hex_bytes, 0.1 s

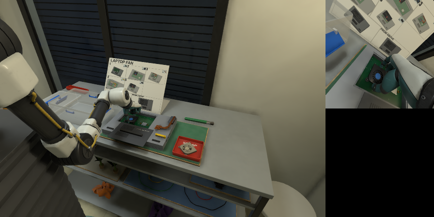R -169 566 780, -2 100 1, 34 0 94, 37, tips 15 11 124, 14 82 125, 7 45 64, -10 43 56, -22 41 52. Base. Camera 1406, 1 54 84, 100 -1 0

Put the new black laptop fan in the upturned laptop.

8008008008008008009DA7FF7928097EE865806800800800800800800800800800800800800
